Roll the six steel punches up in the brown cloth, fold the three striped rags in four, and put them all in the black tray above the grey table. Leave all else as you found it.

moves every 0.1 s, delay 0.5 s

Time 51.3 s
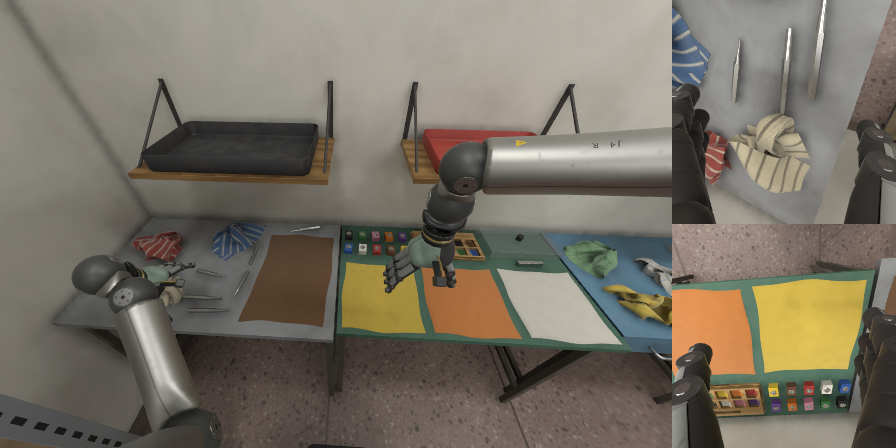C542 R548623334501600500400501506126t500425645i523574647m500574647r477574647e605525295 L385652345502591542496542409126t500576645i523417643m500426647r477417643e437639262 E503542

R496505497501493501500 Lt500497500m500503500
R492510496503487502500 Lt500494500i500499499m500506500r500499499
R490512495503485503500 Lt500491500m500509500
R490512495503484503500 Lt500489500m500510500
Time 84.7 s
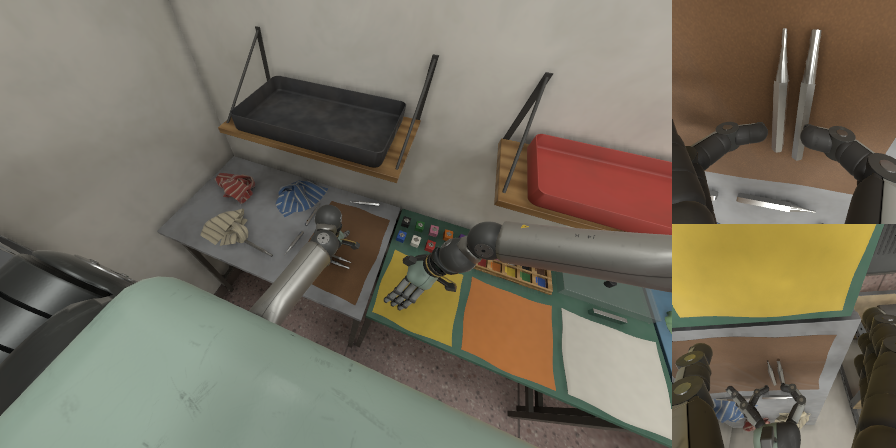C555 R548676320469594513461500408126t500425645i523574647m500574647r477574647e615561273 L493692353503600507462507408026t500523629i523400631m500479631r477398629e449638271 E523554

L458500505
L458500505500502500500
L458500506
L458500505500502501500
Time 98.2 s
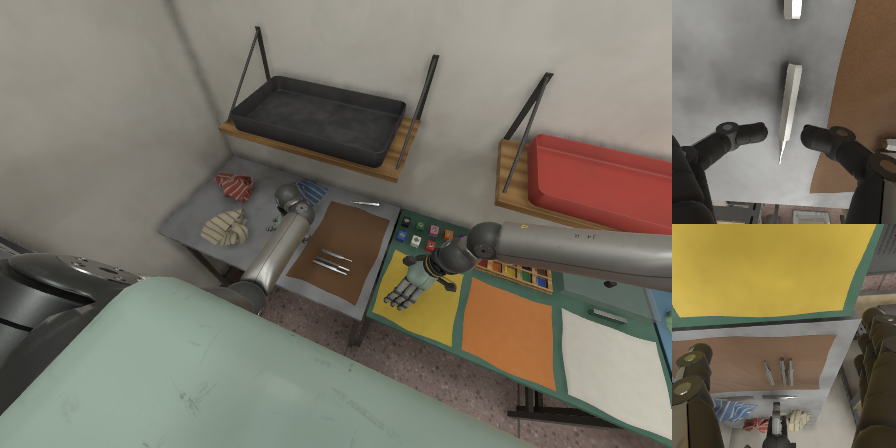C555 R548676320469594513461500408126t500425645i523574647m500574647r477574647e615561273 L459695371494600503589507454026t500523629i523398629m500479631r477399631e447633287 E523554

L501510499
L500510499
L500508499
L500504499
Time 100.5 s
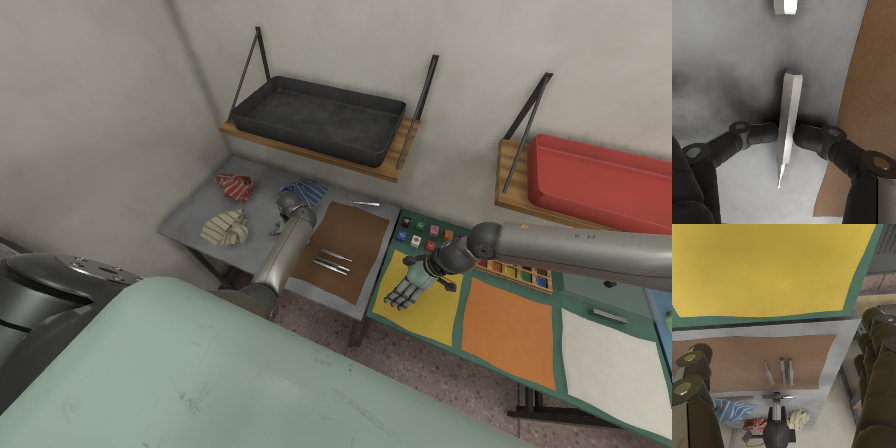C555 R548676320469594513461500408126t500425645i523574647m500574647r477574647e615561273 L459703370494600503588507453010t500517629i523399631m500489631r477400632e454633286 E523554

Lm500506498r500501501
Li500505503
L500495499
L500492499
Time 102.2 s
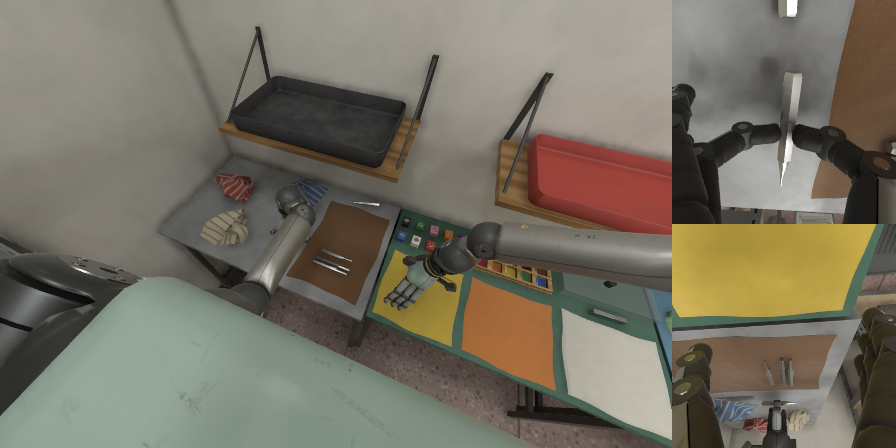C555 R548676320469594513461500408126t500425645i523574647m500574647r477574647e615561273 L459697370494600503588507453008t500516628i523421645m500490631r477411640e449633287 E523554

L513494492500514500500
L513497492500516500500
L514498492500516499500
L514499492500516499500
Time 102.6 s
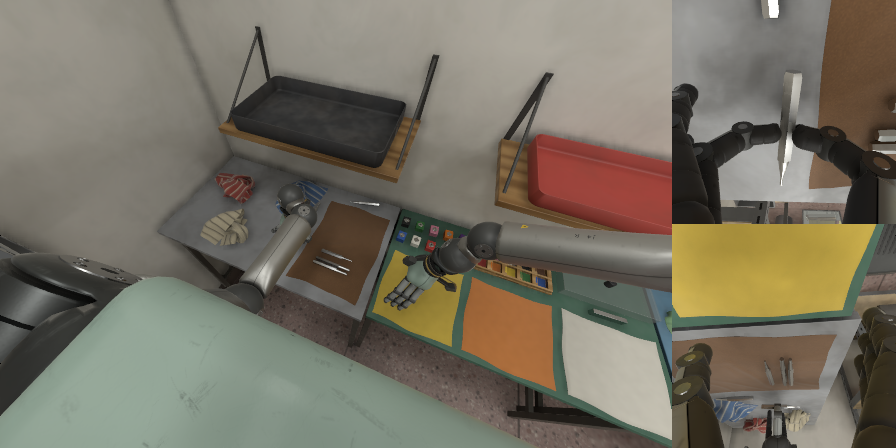C555 R548676320469594513461500408126t500425645i523574647m500574647r477574647e615561273 L463692368494600504583507445008t500516628i523421645m500490631r477411640e445634286 E523554

L514499491500517500500
L514499491500517500500
L514499492500516500500
L514499492500516500500
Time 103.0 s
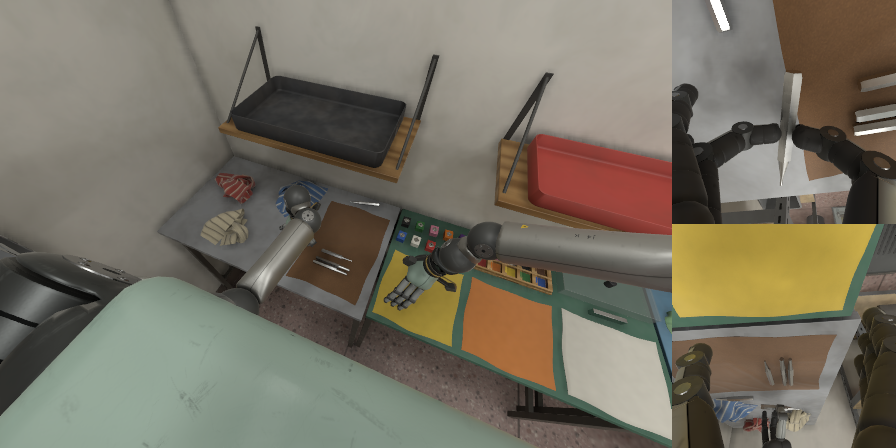C555 R548676320469594513461500408126t500425645i523574647m500574647r477574647e615561273 L469691365495600505569507428008t500516628i523421645m500490631r477411640e444635283 E523554

L514499491500517499500
L514499491500517499500
L514499492500516500500
L514499492500516500500
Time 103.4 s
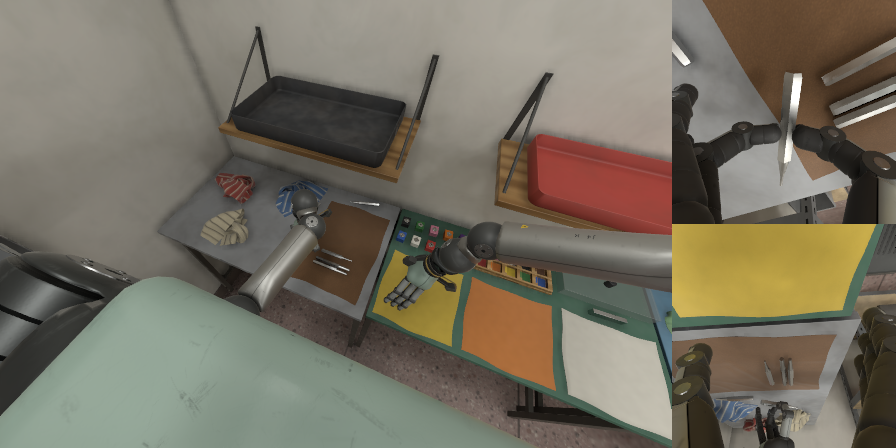C555 R548676320469594513461500408126t500425645i523574647m500574647r477574647e615561273 L475691362496600506548507413008t500516628i523421645m500490631r477411640e445636280 E523554

L514499491500516500500
L514499491500517499500
L514499492500517499500
L514498492501516500500
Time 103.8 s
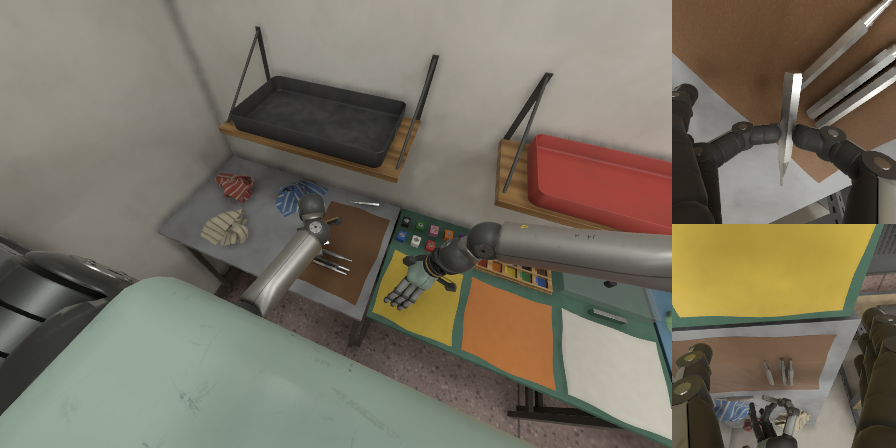C555 R548676320469594513461500408126t500425645i523574647m500574647r477574647e615561273 L481691359498600507524507403008t500516628i523421645m500490631r477411640e446636277 E523554

L514498492501516500500
L513499492500516500500
L513500492499516500500
L512502492500516500500
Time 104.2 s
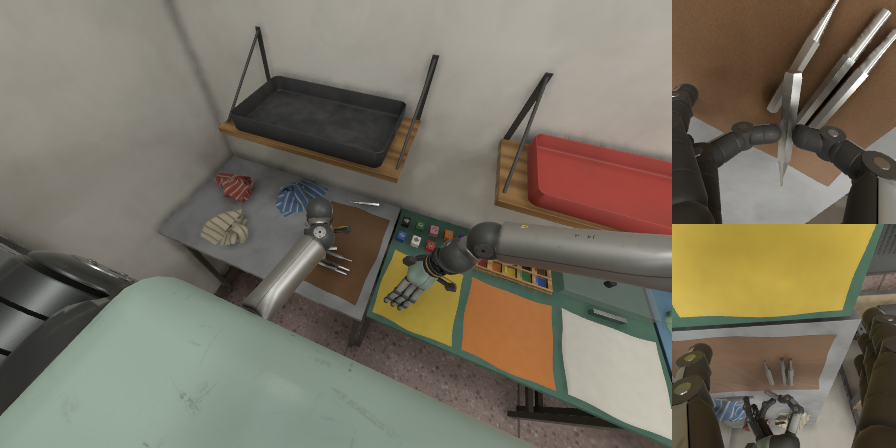C555 R548676320469594513461500408126t500425645i523574647m500574647r477574647e615561273 L488691356500600507499507400008t500516628i523421645m500490631r477411640e448637274 E523554

L511506493500512499500
L509509494500507499500
L506511496500503500500
L503512498
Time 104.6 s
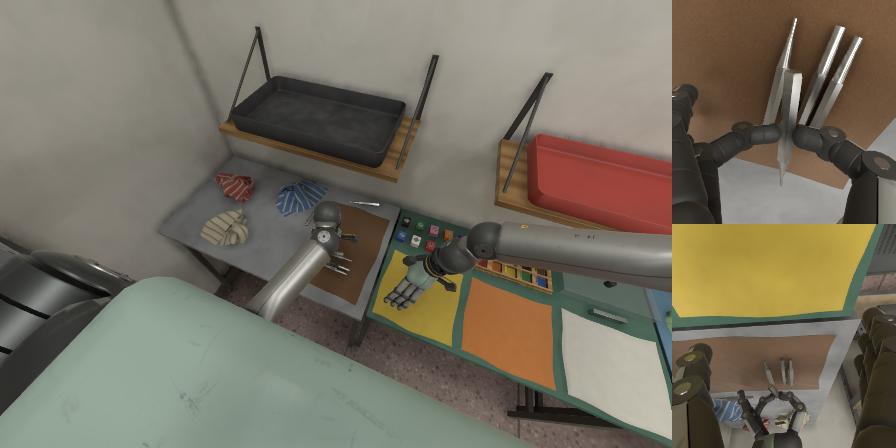C555 R548676320469594513461500408126t500425645i523574647m500574647r477574647e615561273 L494691352501600507474507404008t500516628i523421645m500490631r477411640e449637272 E523554

L501510499
L500507499
L499504499
hold
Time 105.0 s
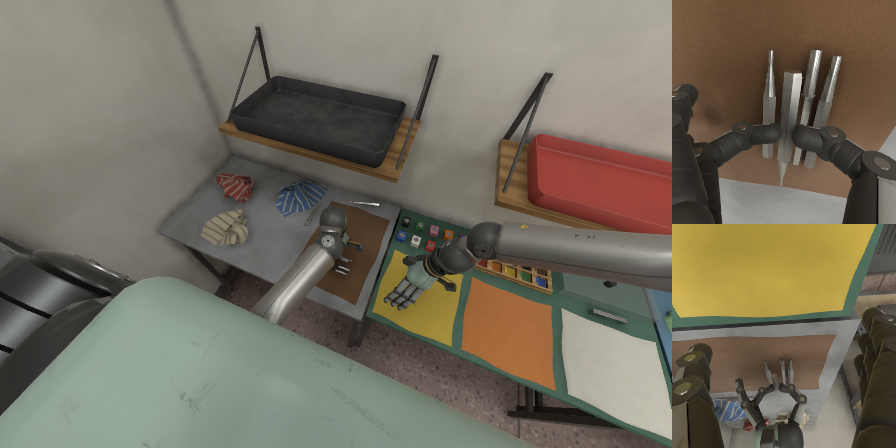C555 R548676320469594513461500408126t500425645i523574647m500574647r477574647e615561273 L498695350503600506462507408008t500516628i523421645m500490631r477411640e452638270 E523554

hold
hold
Lt500498499m500503498
Lt500501500m500501500
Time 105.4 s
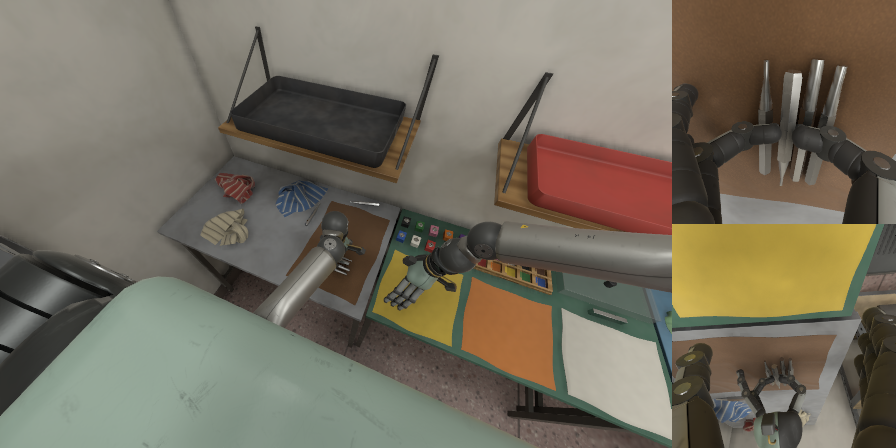C555 R548676320469594513461500408126t500425645i523574647m500574647r477574647e615561273 L499699350503600506462507408008t500516628i523421645m500490631r477411640e453638269 E523554

Lm500499500
Lt500501500
Lt500503500i500491495m500494500r500495496
Lt500506500i500484491m500491500r500493495
Lt500506500i500483490m500491500r500492494
Lt500504500i500485490r500492493
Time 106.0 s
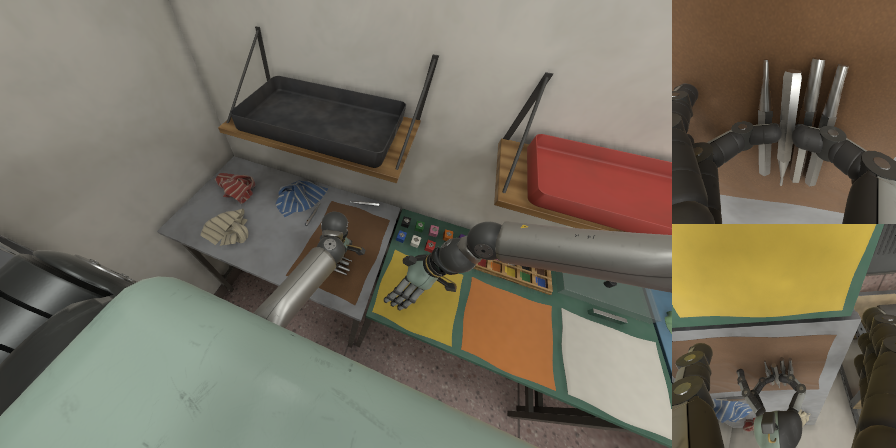C555 R548676320469594513461500408126t500425645i523574647m500574647r477574647e615561273 L498699350503600506462507408008t500516629i523421645m500490631r477411640e453638269 E523554

Lt500501500i500490493
Li500494495
Li500497497
hold
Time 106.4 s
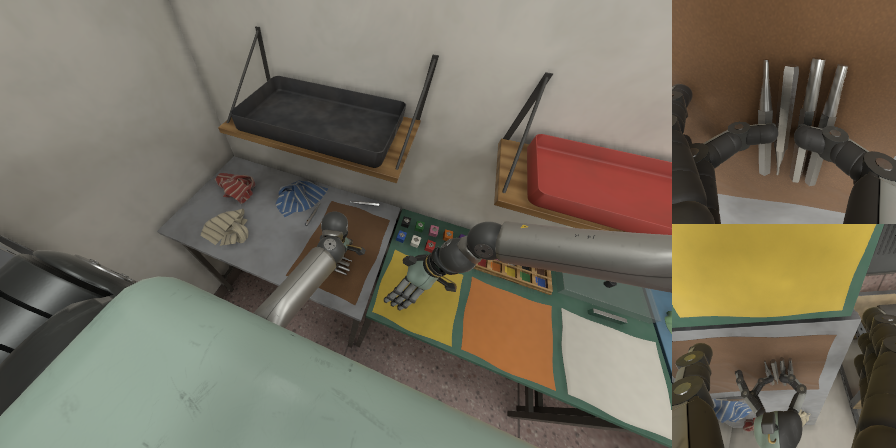C555 R548676320469594513461500408126t500425645i523574647m500574647r477574647e615561273 L498699350503600506462507408017t500519629i523411639m500484631r477406636e453638269 E523554

Li500497497
hold
hold
L499490499t500501501m500499500
L498481500500501500500
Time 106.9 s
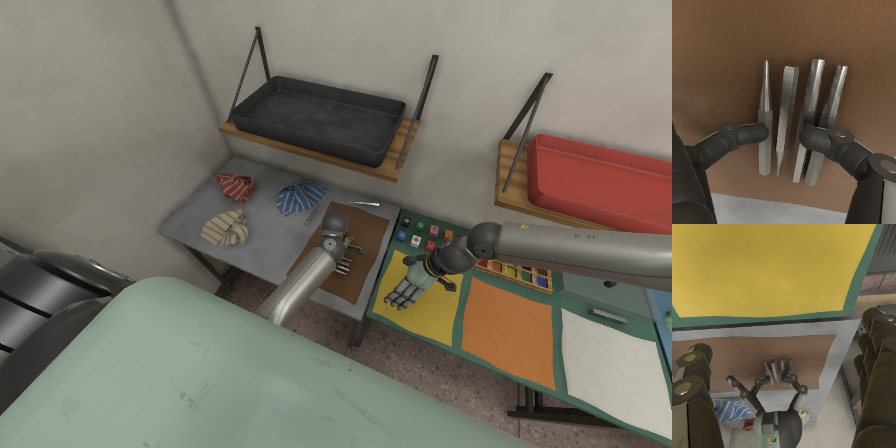C555 R548676320469594513461500408126t500425645i523574647m500574647r477574647e615561273 L498699350503600506462507408024t500522628i523401632m500480631r477404635e453638269 E523554

L495482503501504500500t500501500
L493486505501507500500
L491491506501511500500
L490496507502515500500
L490499507502516500500i500496496
L489499508502516500500
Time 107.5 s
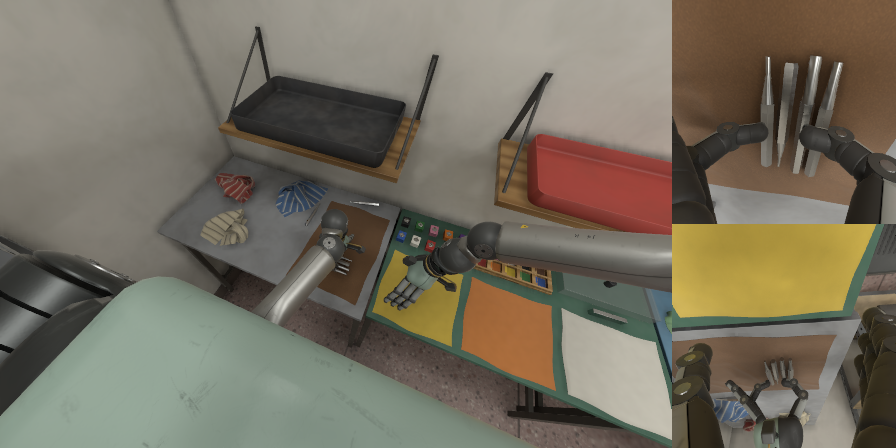C555 R548676320469594513461500408126t500425645i523574647m500574647r477574647e615561273 L498694350503600507461507408025t500522629i523400632m500479631r477404635e451638270 E523554

L489499508502516500500
L489500508503516500500
L489500508503516499500
L488500509502517499500
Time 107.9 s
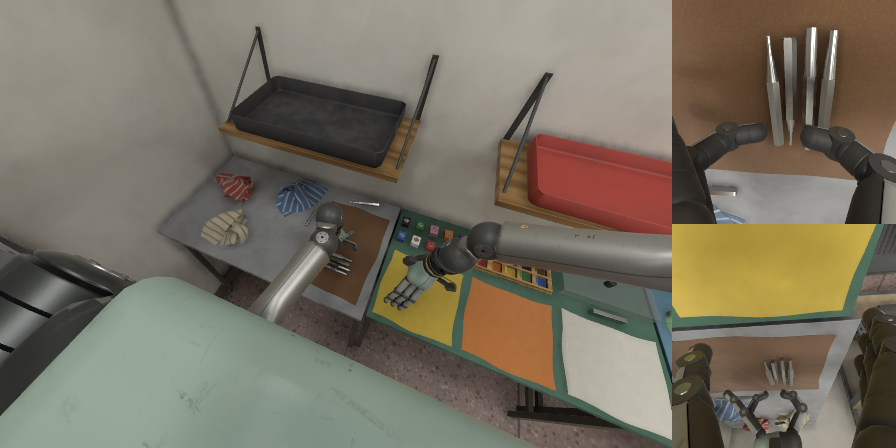C555 R548676320469594513461500408126t500425645i523574647m500574647r477574647e615561273 L494691353504600509445509417026t500522629i523400632m500479631r477404635e450638269 E523554

L488499509502517500500
L489499508502516500500
L489500508502516500500
L489500509503516500500
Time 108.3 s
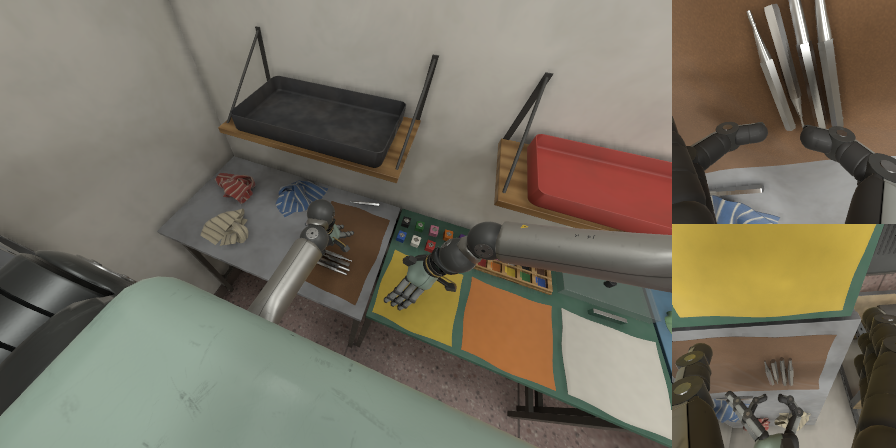C555 R548676320469594513461500408126t500425645i523574647m500574647r477574647e615561273 L490691357506599511426512434026t500522629i523400632m500479631r477404635e452638268 E523554

L489499509503516500500
L489499508502516500500
L489499508502516500500
L489499508502516500500
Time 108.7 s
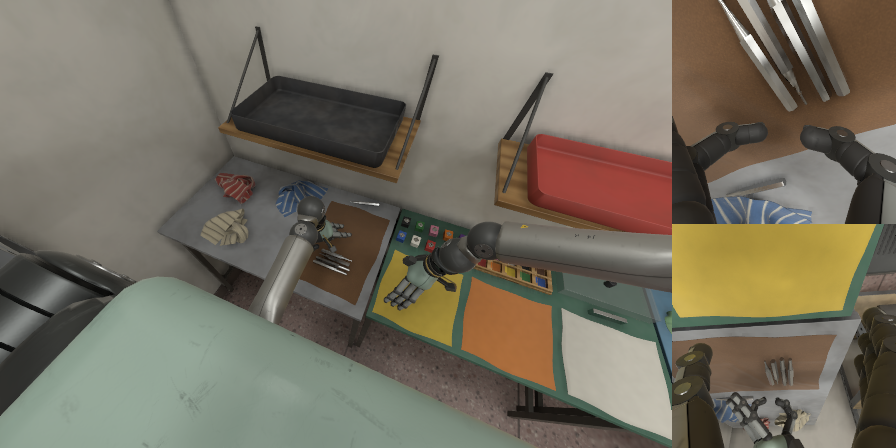C555 R548676320469594513461500408126t500425645i523574647m500574647r477574647e615561273 L485691362510599511412514455026t500522629i523400632m500479631r477404635e455638268 E523554

L490500509503516500500
L491500511503516500500
L491500519502516500500
L490500528501516501500
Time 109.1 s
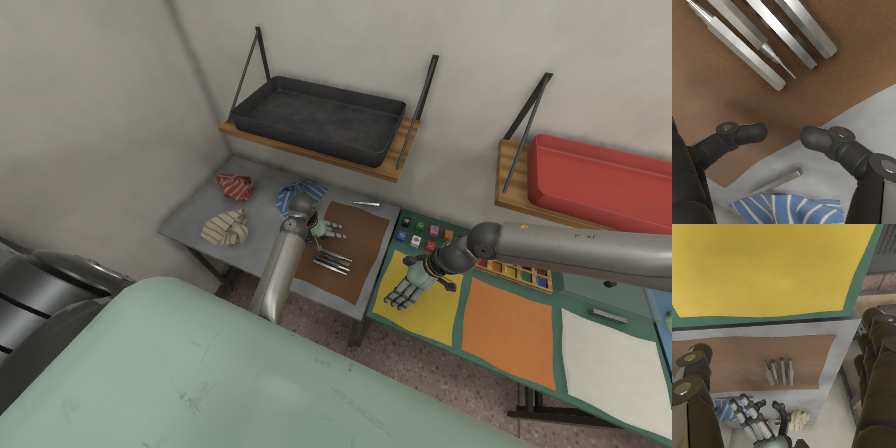C555 R548676320469594513461500408126t500425645i523574647m500574647r477574647e615561273 L480691366513598512403515479026t500522629i523400632m500479631r477404635e457637270 E523554

L491501535501516502500
L492502538501516502500e494485543
L493502537501516502500
L495503535501515502500
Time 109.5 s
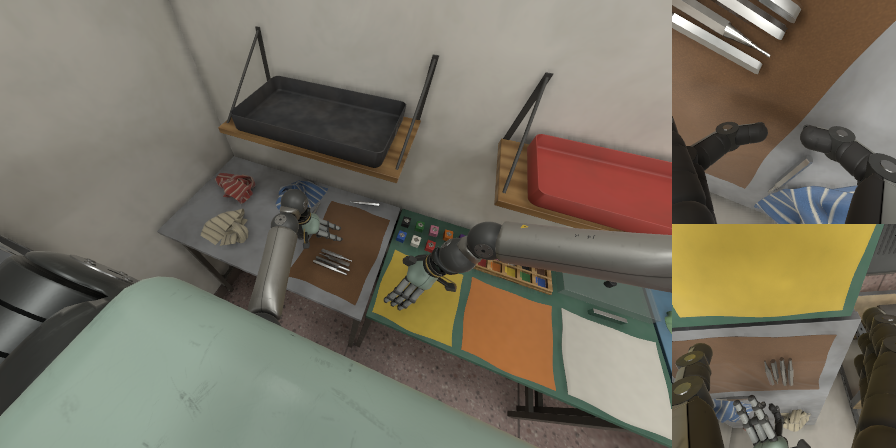C555 R548676320469594513461500408126t500425645i523574647m500574647r477574647e615561273 L476692371516598512401515504026t500522629i523400632m500479631r477404635e459636276 E523554

L497505528501509501500
L499507519
L500504509
L500500502
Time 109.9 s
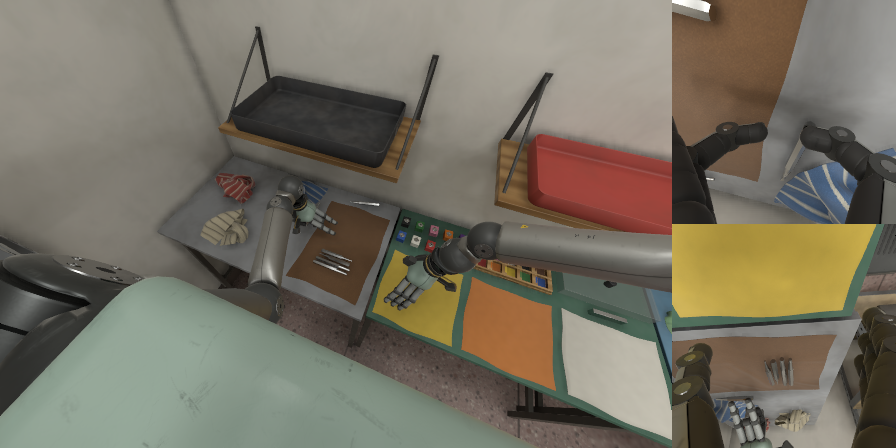C555 R548676320469594513461500408126t500425645i523574647m500574647r477574647e615561273 L472693386516598509405513529026t500522629i523400632m500479631r477404635e456630293 E523554

hold
hold
hold
hold
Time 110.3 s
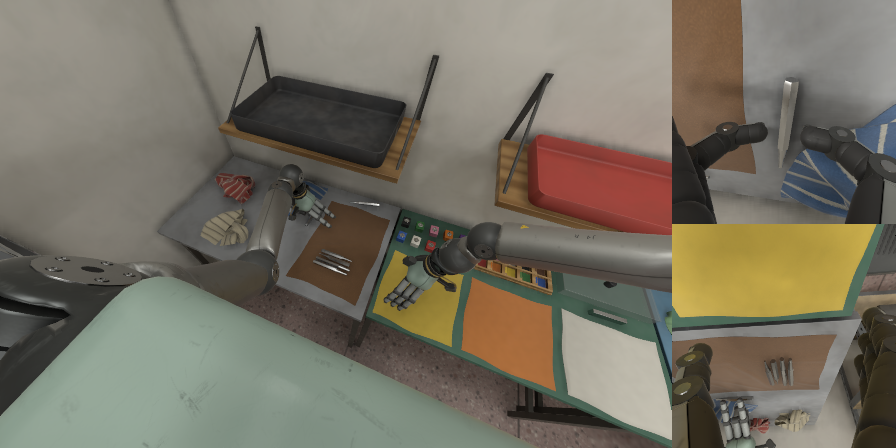C555 R548676320469594513461500408126t500425645i523574647m500574647r477574647e615561273 L471696398515598508409511540026t500522629i523400632m500479631r477404635e453624304 E523554

L504503503495501501500
L506507506490501502500
L504508505492500502500
L501509501
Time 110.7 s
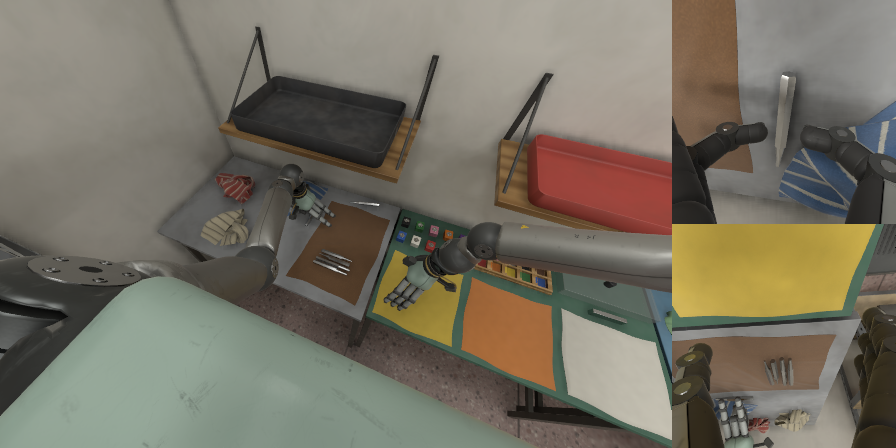C555 R548676320469594513461500408126t500425645i523574647m500574647r477574647e615561273 L471696398515598509409511539026t500522629i523400632m500479631r477404635e453624304 E523554

L500508498
L499506498
L499503498
hold
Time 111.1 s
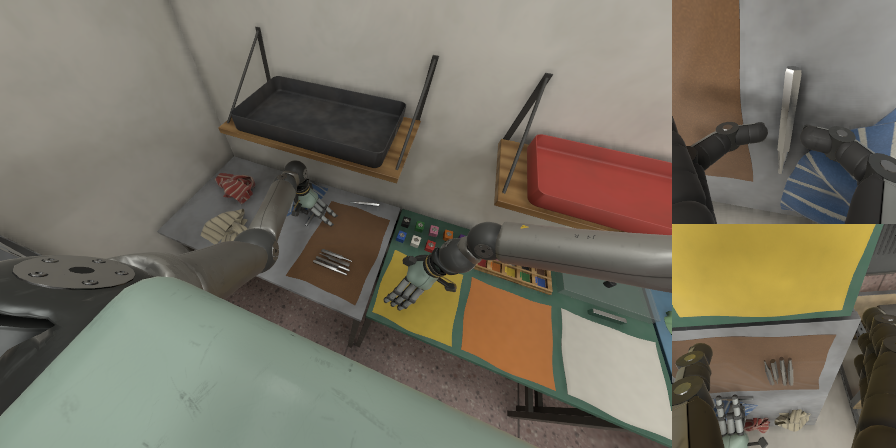C555 R548676320469594513461500408126t500425645i523574647m500574647r477574647e615561273 L473699400513599499409513539026t500522629i523400632m500479631r477404635e454616315 E523554

hold
Lt500501501
Lt500499501i500497498m500502500r500494494
Lt500496501m500505500
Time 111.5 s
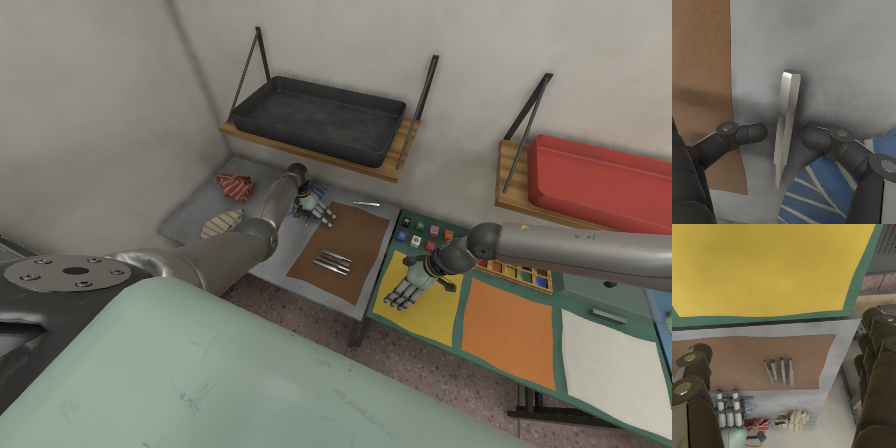C555 R548676320469594513461500408126t500425645i523574647m500574647r477574647e615561273 L473703400513599498409513539025t500522628i523400632m500479631r477404635e453614317 E523554

Lm500505500
Lt500496501m500505500
Lt500497500m500505500
Lt500497500m500505500
Lt500497500m500505500
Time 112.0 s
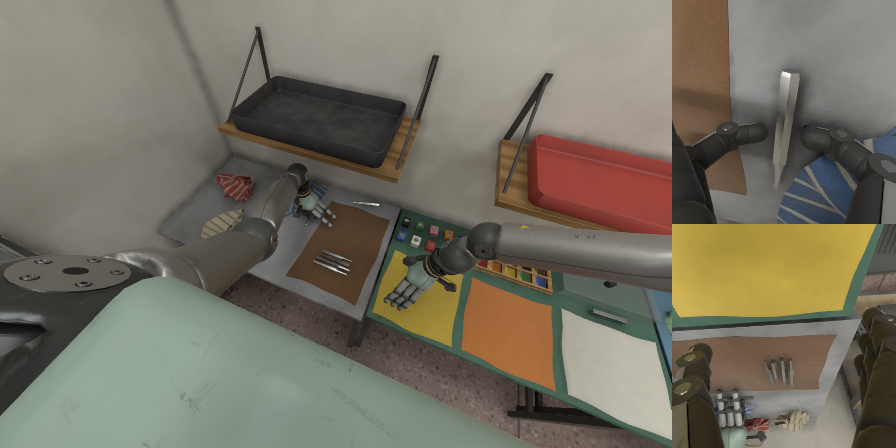C555 R548676320469594513461500408126t500425645i523574647m500574647r477574647e615561273 L473703400513599499409513539023t500521629i523399630m500481631r477403634e453614317 E523554

Lt500497500m500505500
Lt500501500m500501499
Lt500499499i500503502m500504497r500497497
Lt500498498i500506505m500506496r500501500
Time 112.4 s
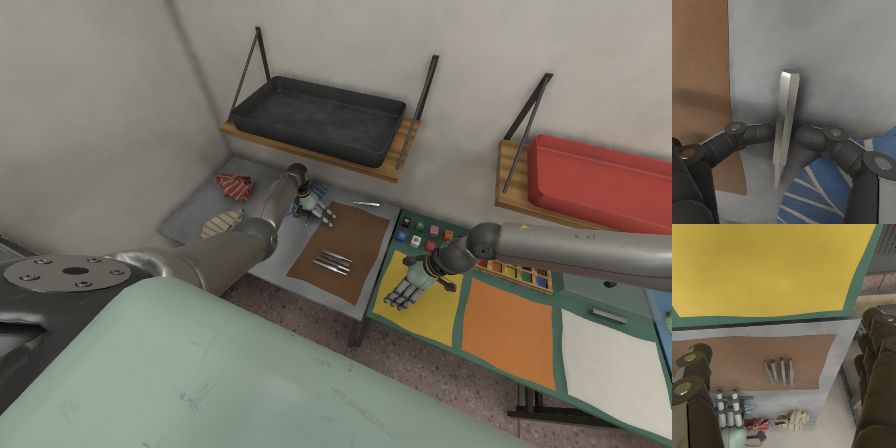C555 R548676320469594513461500408126t500425645i523574647m500574647r477574647e615561273 L473703400513599499409513539013t500517629i523398629m500486631r477402634e453614317 E523554

L500499498i500506505r500504503
Lt500496499i500506505r500504503
Li500506505r500503502
Li500507505r500502501
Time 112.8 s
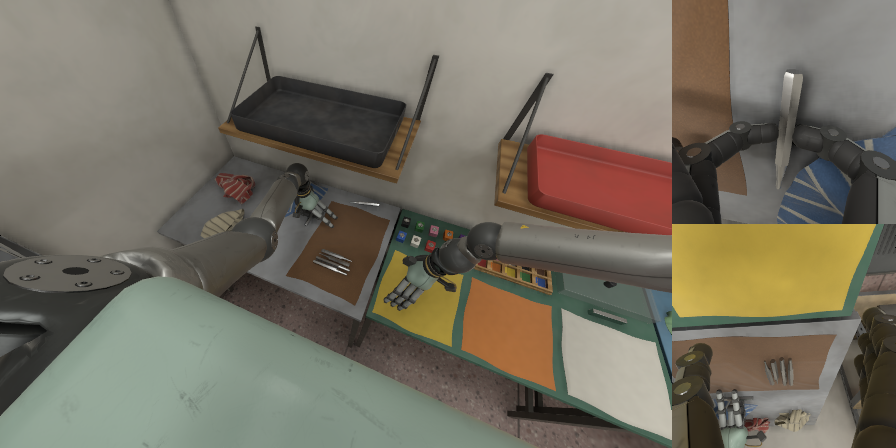C555 R548676320469594513461500408126t500425645i523574647m500574647r477574647e615561273 L473703400513599498409513539010t500517629i523398630m500488631r477403634e453614317 E523554

Li500507504m500506498
Li500507504r500499499
Li500507504
Li500507504
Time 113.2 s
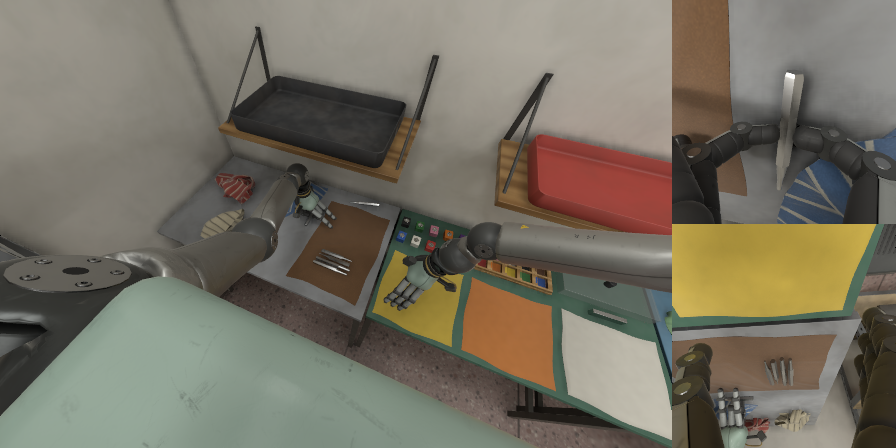C555 R548676320469594513461500408126t500425645i523574647m500574647r477574647e615561273 L473703400513599498409513539009t500516628i523405636m500489630r477410639e453614317 E523554

L500496498i500507504
L500493498
L500492498t500496498i500504502m500507496
L499491497
